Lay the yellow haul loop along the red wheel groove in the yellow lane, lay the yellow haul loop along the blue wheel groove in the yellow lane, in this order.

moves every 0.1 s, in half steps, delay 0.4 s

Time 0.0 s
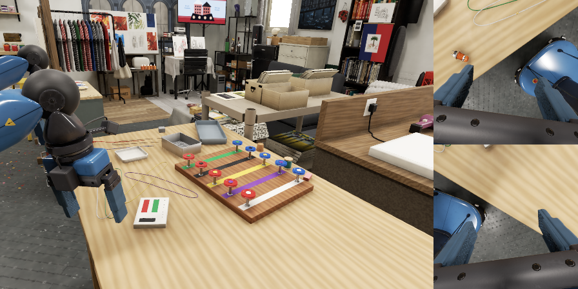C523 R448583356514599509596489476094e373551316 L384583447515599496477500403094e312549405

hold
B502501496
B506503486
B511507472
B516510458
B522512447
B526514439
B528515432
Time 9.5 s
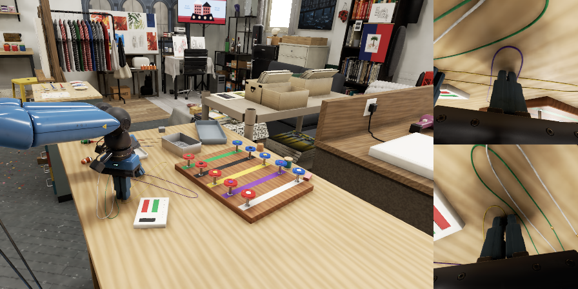C523 R437618424500600500401500516007e393538361 L442616454553581477540500592002e344552427

R504504502500500500497
hold
hold
hold
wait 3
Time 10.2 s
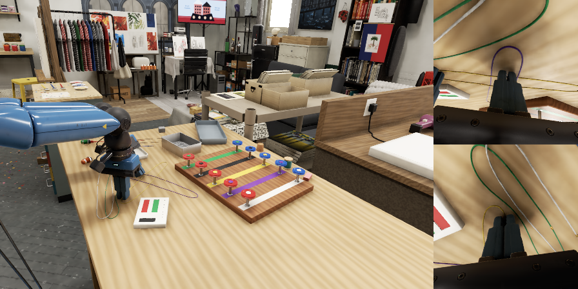C523 R437618424500600500401500516006e393538361 L442616454553581477540500592002e344552427

hold
R502492498
R500478494
R498470486504500500500
R494470474508500498500
R490472464508500498500
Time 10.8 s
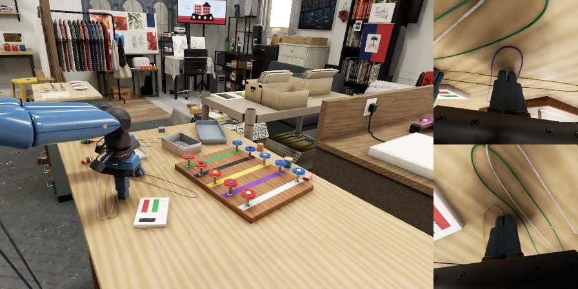C523 R437618423500600500401500516001e392538360 L442616454553581477540500592002e344552427

R490472458506500500500
R488474454506500500500
R488476452508500498500
R486478450508500498500
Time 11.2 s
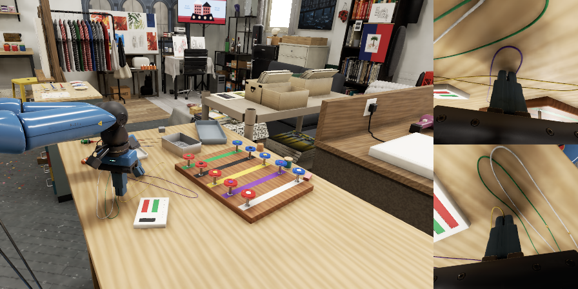C523 R436612419501600504401500516001e387544352 L442616454553582477540500592002e344552427

R486478448506500500500
R488480448504500500500
R486482448504500500500
R486484448506500500500
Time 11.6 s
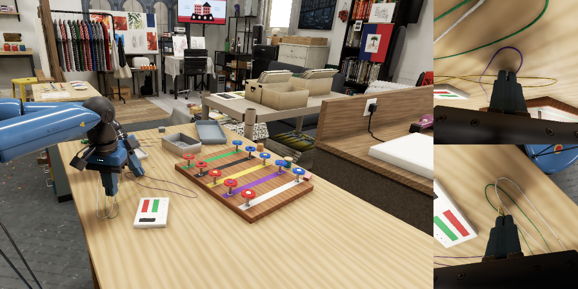C523 R433606409502599510401500516001e380549340 L442616454553582477540500592002e344552427

R488486450
R490490458504500500500
R490492466
R494496482
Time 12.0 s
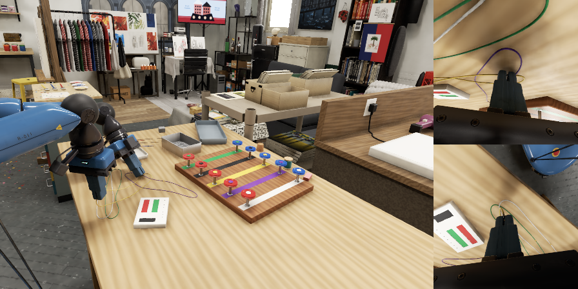C523 R429601397502599514401500516001e373551329 L442616454553582477540500592002e344552427

R500500496
R502502500
hold
hold
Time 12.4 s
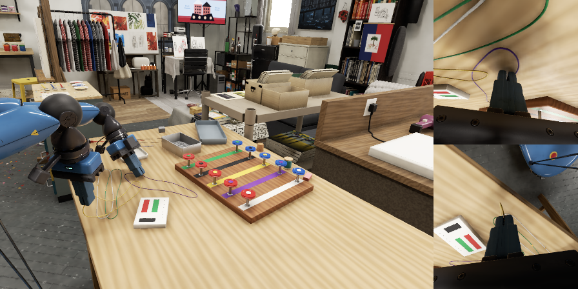C523 R427599388502598517401500516001e368552324 L442616454553582477540500592002e344552427

hold
R500482496506500498500 L502488502502480506516
R498466494510500498500 L504472502502458510500
R498468492508500498500 L504470498502448512500
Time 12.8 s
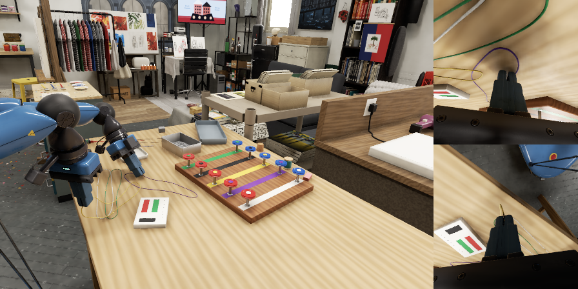C523 R427599388502599517401500516001e368552324 L442616454553582477540500592002e344552427

R498476494506500498500 L502480494500444514500
R498480496504500500500 L504486480496440514500
R498484496504500500500 L506488468496436514500
R500486496504500500500 L506492458496432516500
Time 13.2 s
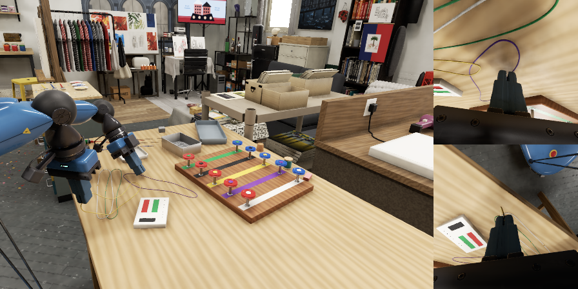C523 R427594387503598521401500516001e366552322 L443613454552585489520501598002e341552425

R500486496504500500500 L508492452494430516500
R500488498504500500500 L504496454492430516500
R500492498 L502500460490430514500
R500492498502500500500 L502504466486430512500
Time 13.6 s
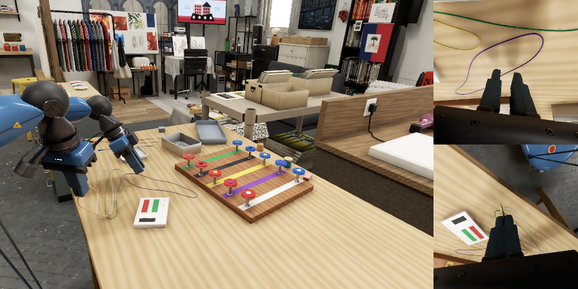C523 R426590386504597525401500516001e364552321 L444609449543590510474502596018e342552427

R500494500 L500504468482432510500
R500496500502500500500 L498508470480432510500
R500496500 L498512470480432510500
R498496500502500498500 L498512472482434508500
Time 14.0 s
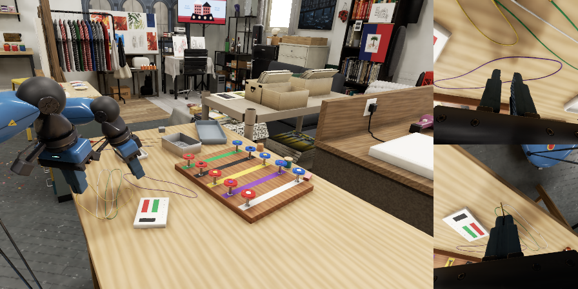C523 R427588385504596527401500516001e364552321 L445609439523595522428502569018e353551427

L498512474484440506500
R500498500 L498508484490462504500
hold
L500500500
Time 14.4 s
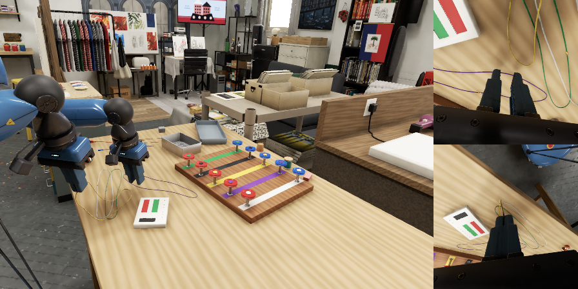C523 R427587385504596528401500516001e363552320 L445611432506599516403502524018e362550427

hold
L500498500500500500500
hold
hold
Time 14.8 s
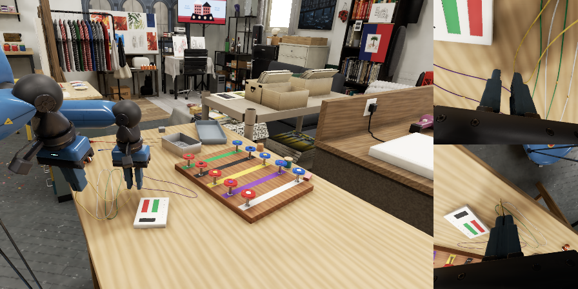C523 R427587385505596529401500516001e363552320 L444613429500599511400500501018e364550427

hold
L500500500
L498504498498496500500
L492510496492486500500
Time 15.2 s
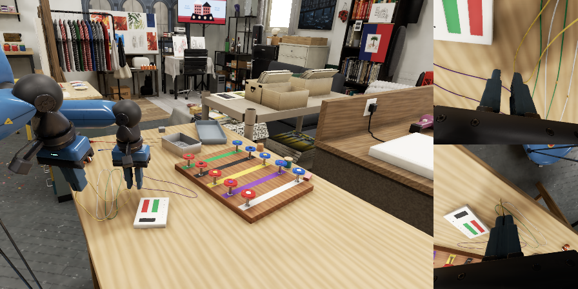C523 R427587385505596529401500516001e363552320 L444612429500599511400500501018e364550427

L486514494486478498500
L484514492486474498500
L488514494490480500500
L494514496494490500500
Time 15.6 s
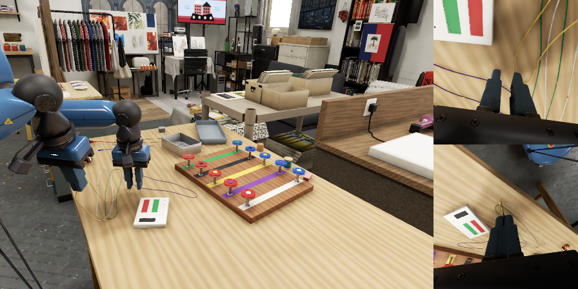C523 R427587385505596529401500516001e363552320 L444613429500600509400500498018e364550427

L498514498
L500512500
L502508500
L500504500
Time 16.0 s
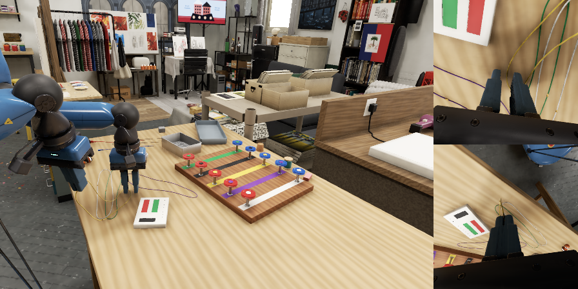C523 R426587385505596529401500516001e363552320 L441616428500600500402500482018e362550428

R500500500
hold
hold
hold
